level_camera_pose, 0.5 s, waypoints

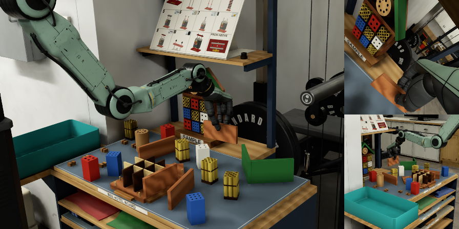R 149 616 1682, 14 98 -11, 64 0 77, 7, tips 20 41 148, 30 67 150, 8 67 150, -14 52 68. Base. Camera 1473, -2 32 95, 100 6 0
R537654671514598489564500577007t500500500i500500500m500500500r500500500 B500500500

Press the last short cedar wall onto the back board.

R504649657518598498513500599000t502516495i498491497m499492497
